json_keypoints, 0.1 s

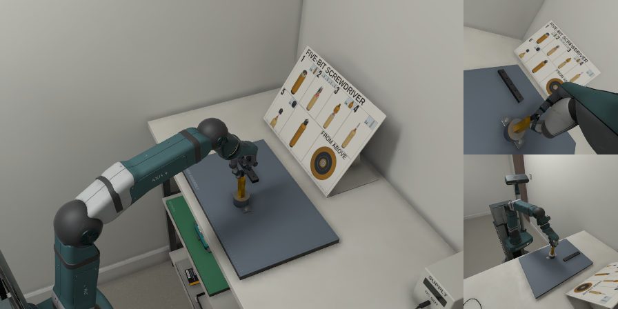R 586 60 139, 0 0 -100, 100 8 0, 3, tips 17 34 124, 16 60 125, 7 45 70. Camera 4 -702 1068, 43 60 -67, 82 -57 1
{"arm": {"points": [586.4, 59.7, 259.1, 574.9, 58.8, 139.1, 598.0, 60.7, 139.1], "thumb": [16.5, 34.1, 124.4], "index": [16.0, 59.8, 125.3], "middle": [6.7, 44.7, 69.6]}}

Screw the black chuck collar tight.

{"arm": {"points": [586.3, 59.9, 259.4, 572.0, 58.8, 139.4, 600.6, 61.2, 139.4], "thumb": [17.5, 30.1, 124.4], "index": [15.0, 64.8, 125.3], "middle": [6.7, 44.7, 68.8]}}
